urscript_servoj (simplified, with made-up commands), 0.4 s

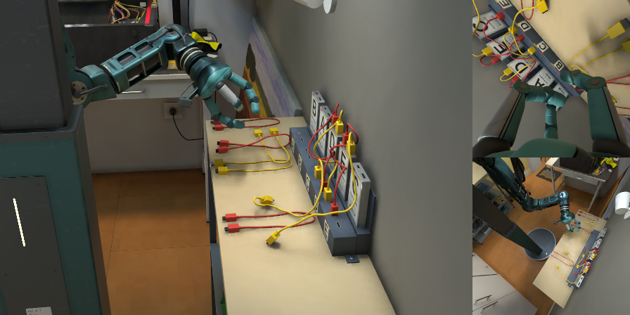R joints 59 6 102 -73 -93 -67, 123 -437 149, -26 -67 -70, 93 2 -36, 27, tips 0 15 119, 22 13 152, -22 12 152. Torso joints 720. Base. Camera -1047 -286 688, 87 -9 -48, -11 -99 0
servoj([1.0299, 0.0975, 1.7816, -1.2690, -1.6244, -1.1695])
rq_move(208)
set_thumb([0.000, 0.015, 0.119])
set_index([0.022, 0.013, 0.152])
set_middle([-0.022, 0.012, 0.152])
set_torso([0.720])
set_base([0.000, 0.000, 0.0000])

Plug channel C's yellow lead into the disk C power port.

servoj([1.1900, 0.1661, 1.5884, -1.1889, -1.7145, -0.9781])
set_index([0.023, 0.013, 0.152])
set_middle([-0.022, 0.013, 0.153])
set_base([0.000, 0.000, -0.0002])
